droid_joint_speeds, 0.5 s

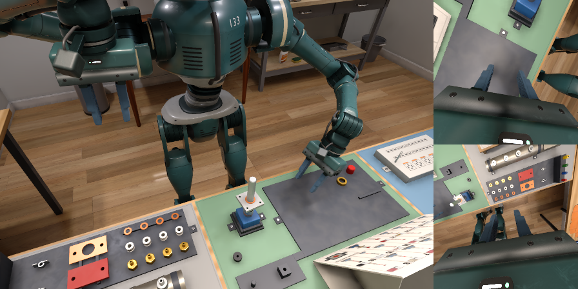R joints 139 53 -112 100 -61 106 48, 402 -286 1268, -1 -5 -100, -7 -100 5, 36. L joints 31 52 -44 107 -106 76 -39, 415 197 898, 5 -40 -91, -98 -21 4, 51. Torso joints 473. Base. Camera 812 -243 1539, -69 25 -68, 34 94 0

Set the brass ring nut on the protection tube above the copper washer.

[0.00, 0.00, 0.00, 0.00, 0.00, 0.00, 0.00, 0.68, -0.10, 0.29, -0.01, -0.15, -0.23, 0.10, 0.05, 0.54, 0.001, 0.000, 0.000, 0.000]
